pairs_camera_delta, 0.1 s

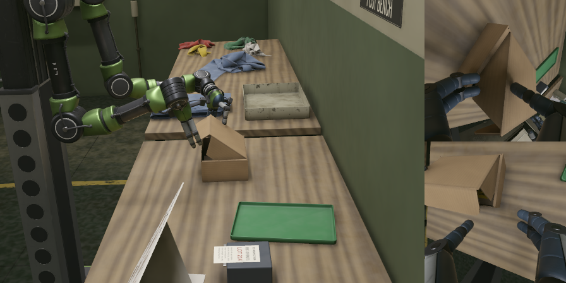R -65 -22 1851, 30 74 60, 24 55 -80, 76, tips 0 -47 146, 12 46 147, -12 46 147. L 34 -55 2135, 19 95 -24, 48 -30 -82, 46, tips 0 32 129, 12 -31 130, -12 -31 131. Base. Camera 819, -5 -94 -35

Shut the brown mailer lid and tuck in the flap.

R: position x=-23 y=-5 z=+17 rotation rx=-11.4 ry=-11.8 rz=-15.6 grip=-10 thumb thumb_x=+0 thumb_y=+4 thumb_z=+0 index index_x=+0 index_y=-4 index_z=+0 middle middle_x=+0 middle_y=-4 middle_z=+0 | L: position x=-2 y=+1 z=+1 rotation rx=+0.0 ry=+0.0 rz=-0.1 grip=-2 thumb thumb_x=+0 thumb_y=-2 thumb_z=-1 index index_x=+0 index_y=+0 index_z=+0 middle middle_x=+0 middle_y=+1 middle_z=+1 | base forward=+0 left=+0 turn_left=+0.0
